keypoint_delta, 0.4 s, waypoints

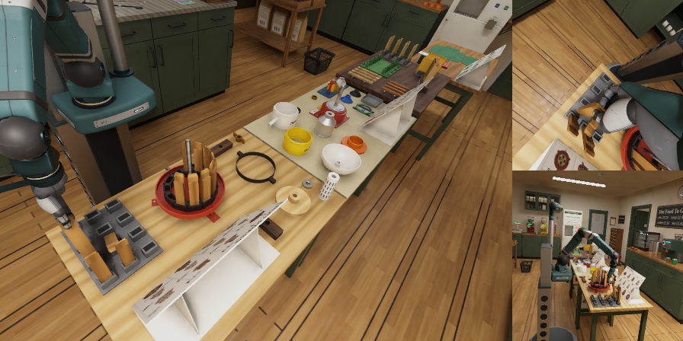R -354 573 322, 44 80 -41, -59 60 54, 3, tips 19 59 114, 23 76 101, 5 77 107. Base. Camera 1585, 10 71 70, 99 -13 0

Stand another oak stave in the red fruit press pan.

R503453507536502584534497564t503513489i500496500m500498500
